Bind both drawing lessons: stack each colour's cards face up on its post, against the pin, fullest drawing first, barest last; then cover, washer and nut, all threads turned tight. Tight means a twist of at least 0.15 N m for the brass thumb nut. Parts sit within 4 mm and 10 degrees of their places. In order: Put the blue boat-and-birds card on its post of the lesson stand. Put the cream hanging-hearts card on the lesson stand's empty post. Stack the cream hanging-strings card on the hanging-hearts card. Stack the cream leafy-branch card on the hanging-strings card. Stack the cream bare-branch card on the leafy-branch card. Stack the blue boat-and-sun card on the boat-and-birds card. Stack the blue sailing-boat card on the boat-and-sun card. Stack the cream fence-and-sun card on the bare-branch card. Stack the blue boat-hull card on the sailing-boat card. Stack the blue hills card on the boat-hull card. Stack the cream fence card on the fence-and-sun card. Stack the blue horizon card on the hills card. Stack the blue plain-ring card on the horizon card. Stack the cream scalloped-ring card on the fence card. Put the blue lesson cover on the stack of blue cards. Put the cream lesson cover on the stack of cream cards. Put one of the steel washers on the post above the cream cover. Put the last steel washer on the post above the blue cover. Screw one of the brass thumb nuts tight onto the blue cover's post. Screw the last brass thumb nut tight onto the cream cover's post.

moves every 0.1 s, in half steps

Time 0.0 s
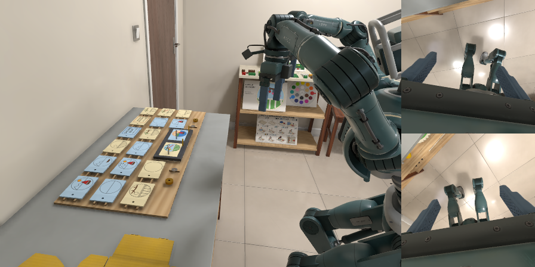C526 R586565512500600500554500584110e656523538 L555567438500600500554500584110e567528365

hold
B501499502
B503497508
B506495517
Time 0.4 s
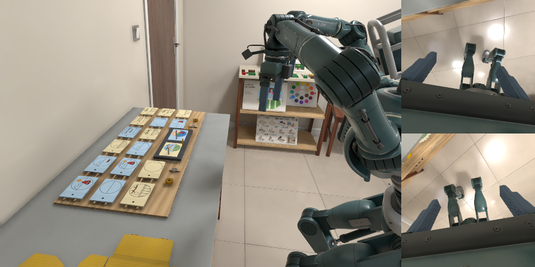C526 R585565511500600500552500585110e654523539 L555567438500600500552500585110e567528365

B509492526
B511489534
B514486541
B517484548
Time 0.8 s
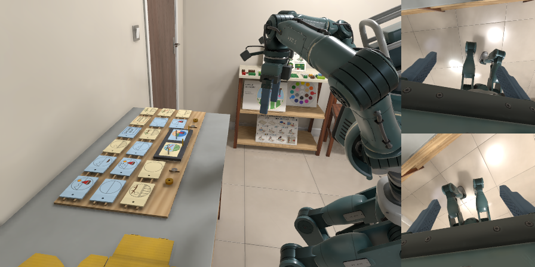C526 R575565510500600500543500590110e643523544 L553567433500600500543500590110e573528363

B520483555
B522481561
B523479566
B525477571
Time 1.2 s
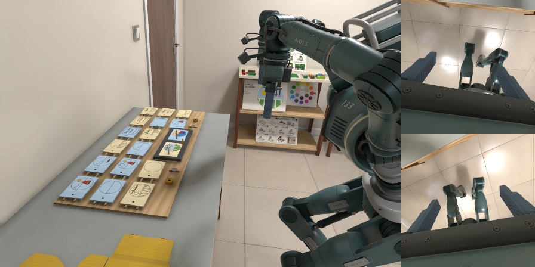C526 R559565505500600500525500597110e620523551 L551567426500600500525500597110e584528360

B527476575
B528476578
B529476581
B530475583
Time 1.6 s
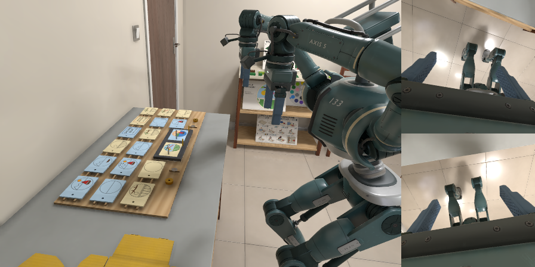C526 R540565495500600500501500600110e588523554 L551567416500600500501500600110e598528360

B530474583
B530474582
B529475581
B529475580
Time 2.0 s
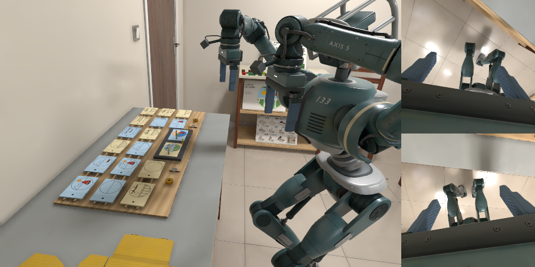C526 R523565480500600500477500597110e555523549 L554567406500600500477500597110e613528363

B528476577
B526477573
B524479568
B522481563
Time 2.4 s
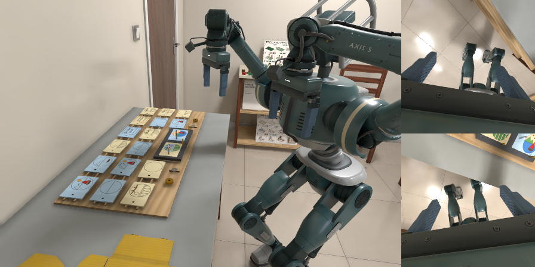C526 R512565463500600500456500590110e528523538 L558567398500600500456500590110e625528369

B520482557
B518484551
B515486543
B512488535
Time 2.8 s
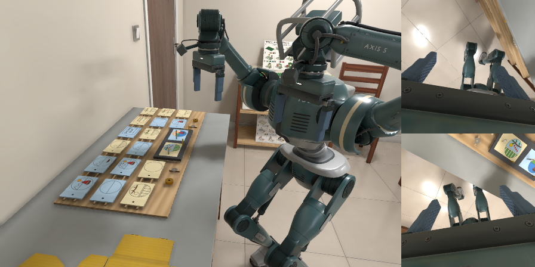C526 R506565451500600500444500583110e510523526 L561567393500600500444500583110e632528375

B509491527
B507494520
B504496512
hold
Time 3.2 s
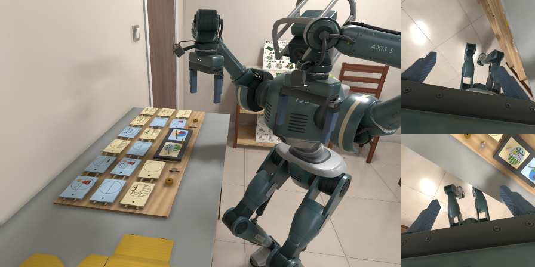C526 R505565446500600500439500579110e504523521 L563567391500600500440500580110e635528377

hold
hold
hold
hold
R481508501500510500474
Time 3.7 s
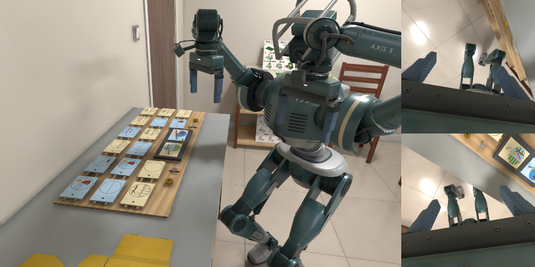C526 R505565447500600500439500580110e504523521 L563567392500600500440500580110e635528377

R458518503500522500500
R433528503500536500500
R417536505500546500500
R408544506500554500500e484518502
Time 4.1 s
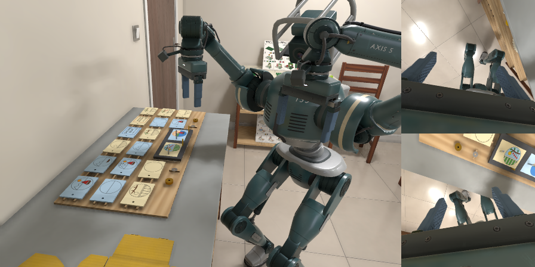C526 R492571447500600500461500592084e500526521 L563567392500600500440500580110e635528377

R406548505500558500500e484518497
R406548505498560501500e482520492
R408550504498562501500e479526489
R410554505501566502500e470540488
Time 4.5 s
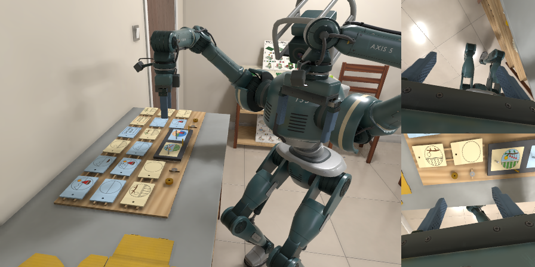C526 R474580449501600500499500600084e496531520 L563567392500600500440500580110e635528377

R412558505501568502500e469544484
R414560504498570501500e469548484
R420562504498572501500e472548481
R427564503500574500500e473552480
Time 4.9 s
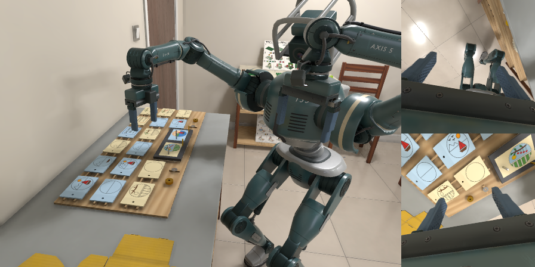C526 R453594450500600500555500584084e490541516 L563567392500600500440500580110e635528377

R435566503500576500500e479548478
R443566502500574500500e482546479
R449566502501574502500e483550483
R458568501501574502500e487544483
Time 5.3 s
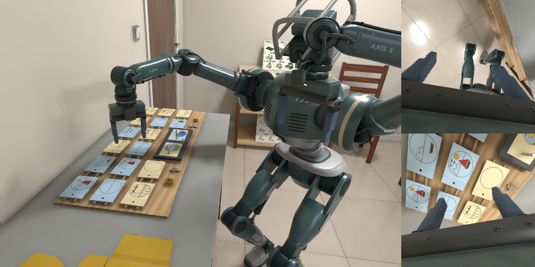C526 R441609451500600500591500541084e485552511 L563567392500600500440500580110e635528377

R466570500498574501500e492536484
R475568501498570501500e493530488
R481566501500562500500e491542493
R489556500500538500500
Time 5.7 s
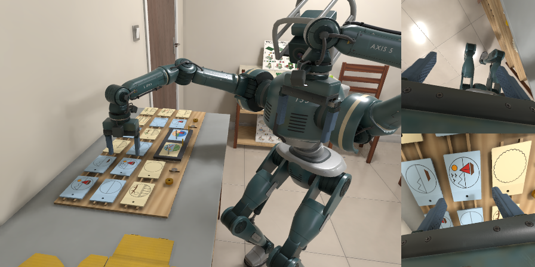C526 R435622451500600500600500496084e483560508 L563567392500600500440500580110e635528377

R494544502
R498522501
hold
hold
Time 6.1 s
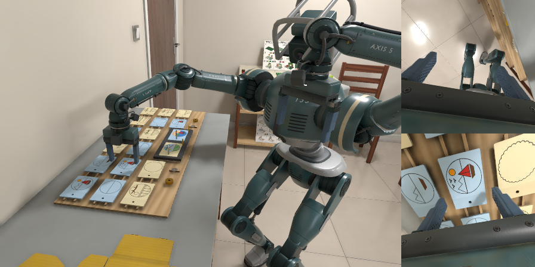C526 R434630451500600500599500485084e482564508 L563567392500600500440500580110e635528377

R500500500
R500502500
R498510501
R499520503500502500500
R497528503
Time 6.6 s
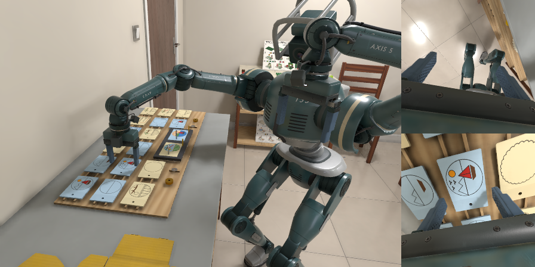C526 R434633452500600500599500484084e482565508 L563567392500600500440500580110e635528377

R498530505
R499526503
R500520500
hold
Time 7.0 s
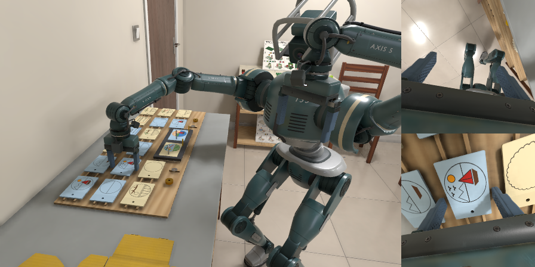C526 R434638452500600500599500484084e482567508 L563567392500600500440500580110e635528377

hold
hold
hold
R500500500500500500460
R500500500500500500460
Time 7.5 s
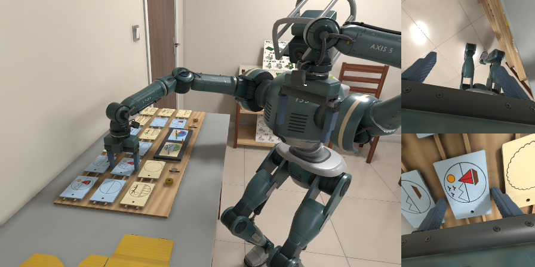C526 R434638452500600500599500484079e482568508 L563567392500600500440500580110e635528377

R500500500500500500460
R500500500500500500460
R500498500500500500490
R500482500500500500490
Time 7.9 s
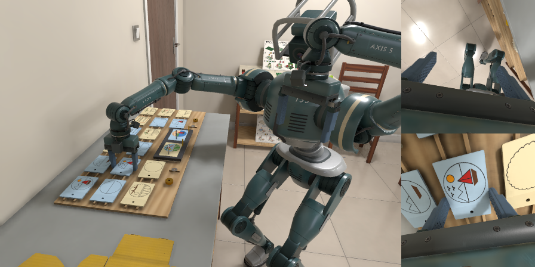C526 R434637452500600500599500484073e482567508 L563567392500600500440500580110e635528377

R504462505500500500490
R518444525
R531440550500498500500
R543450571
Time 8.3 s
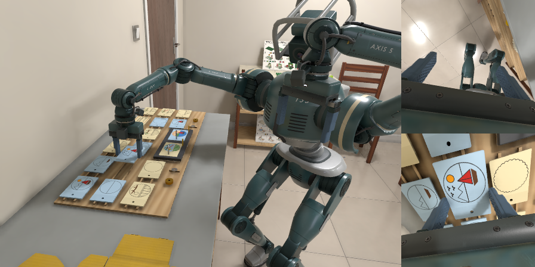C526 R438626459499600499599501485073e482560517 L563567392500600500440500580110e635528377

R552466583501498497500
R556478588501496497500e510488615
R557486590e514504614
R557490592502498499500e521510609
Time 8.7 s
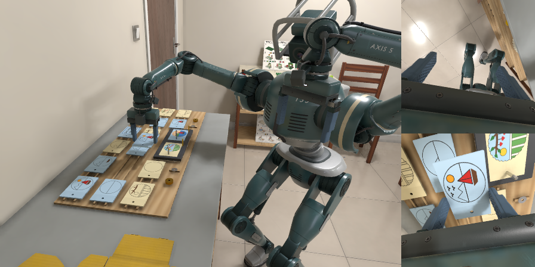C526 R450621478499600499599500487073e484556541 L563567392500600500440500580110e635528377

R557494592502496499500
R557498590e532536603
R557500592501496497500
R558500594
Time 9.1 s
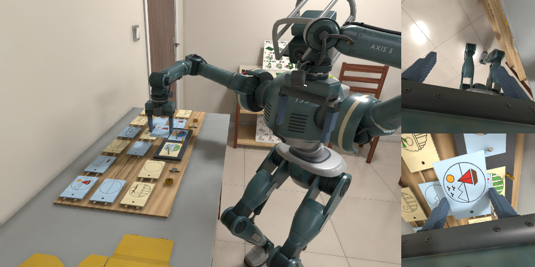C526 R463620497500600499599500490073e491563564 L563567392500600500440500580110e635528377

R557502590500496500500
R553506585
R547508576
R533512554
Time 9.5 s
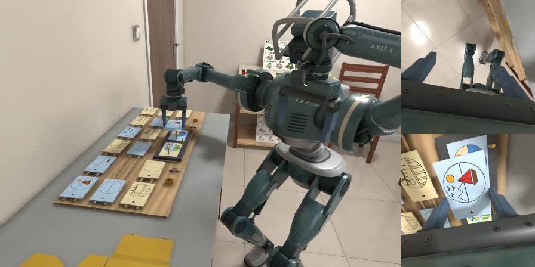C526 R474621514499600499600501491073e502576582 L563567392500600500440500580110e635528378

R520516531501498497500
R507514514
R502506506502500499500
hold
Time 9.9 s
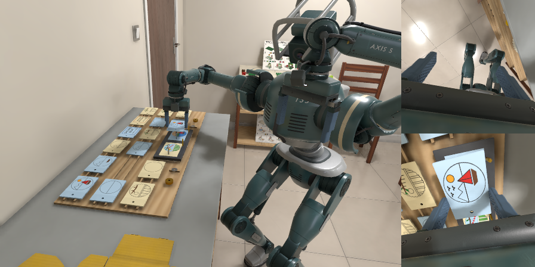C526 R475623517500600500600500492073e506579585 L563567392500600500440500580110e635528378

hold
R503500503
R506500504
R505500502
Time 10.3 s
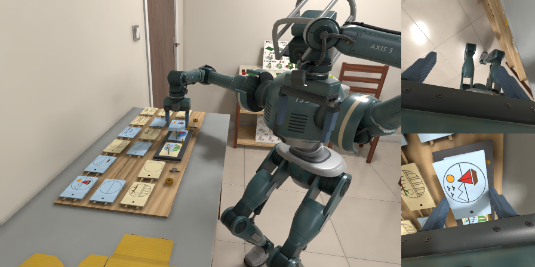C526 R476623517500600500600500492073e506580585 L563567392500600500440500580110e635528378

hold
R500504500
R500510500
R500524500
